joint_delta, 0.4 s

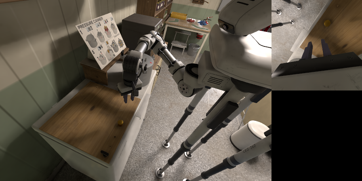R joints 35 110 -72 127 -63 92 -46, 531 192 1029, 0 -1 -100, 63 77 -1, 30. Torso joints 612. Base. Camera 380 608 1528, 20 -69 -69, -93 -36 9

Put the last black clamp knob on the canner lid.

R316476406409430470404500
